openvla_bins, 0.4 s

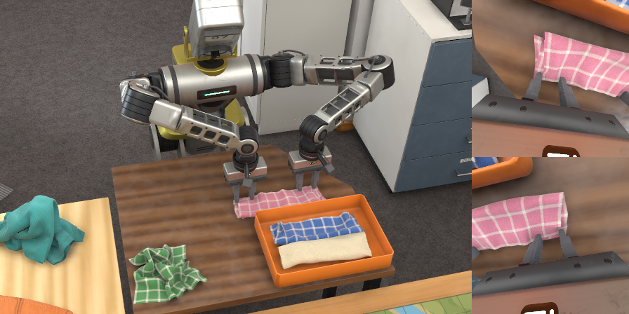R 23 110 1887, -2 74 68, -96 17 -22, 33. L 202 80 1925, -2 74 67, -96 17 -21, 33. Base. Camera 2164, 2 -74 -67

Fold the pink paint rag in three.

126 129 127 128 128 128 77 131 128 128 128 128 128 76 128 128 128
